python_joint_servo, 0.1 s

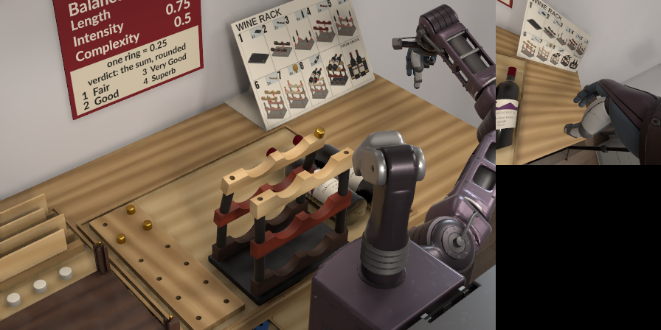R joints 129 75 -108 66 -107 80 -152, 472 -580 318, -2 0 -100, 76 -64 -2, 41, tips 12 13 105, 20 66 105, 6 67 106, -9 34 56, -18 33 50. Torso joints 681. Base. Camera -443 645 1209, 62 -50 -61, -64 -77 -1
arm.servo_j([2.251, 1.306, -1.893, 1.155, -1.869, 1.396, -2.656])
arm.gripper.move(0.041)
arm.move_thumb(0.012, 0.013, 0.105)
arm.move_index(0.020, 0.066, 0.105)
arm.move_middle(0.006, 0.067, 0.106)
arm.move_ring(-0.009, 0.034, 0.056)
arm.move_little(-0.018, 0.033, 0.050)
torso.move(0.681)
base.move(0.000, 0.000, 0.000)

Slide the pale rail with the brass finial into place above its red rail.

arm.servo_j([2.338, 1.252, -2.036, 1.280, -1.773, 1.388, -2.587])
arm.move_middle(0.006, 0.067, 0.105)
